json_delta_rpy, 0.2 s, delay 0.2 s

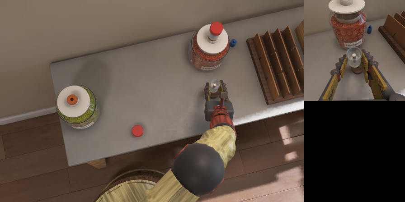R 320 -499 110, 64 -40 -66, -53 -85 1, 36. Camera 96 -102 1486, 21 -12 -97, -49 -87 0

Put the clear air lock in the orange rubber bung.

{"arm": {"position": {"x": 14.5, "y": 38.1, "z": 27.2}, "rotation": {"roll": 0.2, "pitch": -0.1, "yaw": 3.5}, "grip": 0.21}}
